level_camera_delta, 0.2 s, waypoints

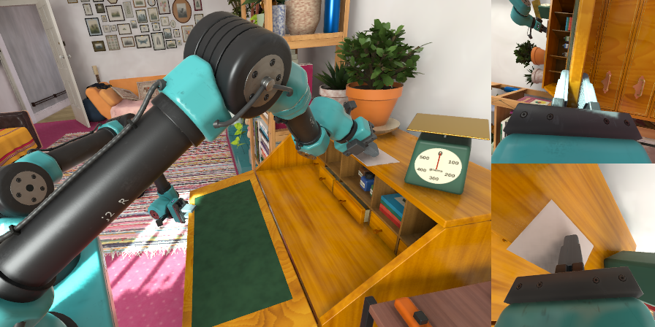R 331 314 699, 79 59 15, 59 -69 -42, 0. L -259 634 912, 88 -18 -43, 21 98 3, 17. Camera 1307, -3 43 90, 100 7 0

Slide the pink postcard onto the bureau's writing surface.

R486505498499501501500 L498502499499501501497
